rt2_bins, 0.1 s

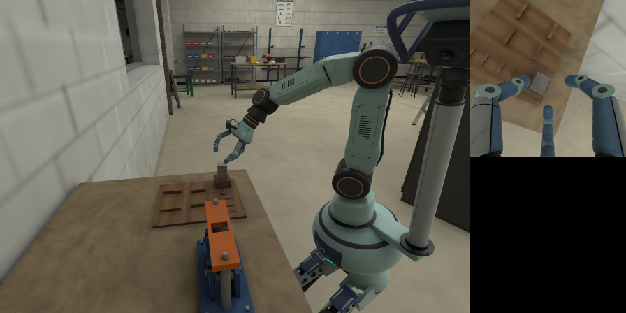R 332 -280 129, 57 -16 -80, -25 -97 2, 65, tips 0 -40 146, 35 20 147, -35 20 147. Base. Camera 656 515 516, -38 -83 -41, -91 42 0

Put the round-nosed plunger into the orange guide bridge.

0 130 128 123 128 128 128 139 128 128 128 128 128 128 128 128 128 128 128 128
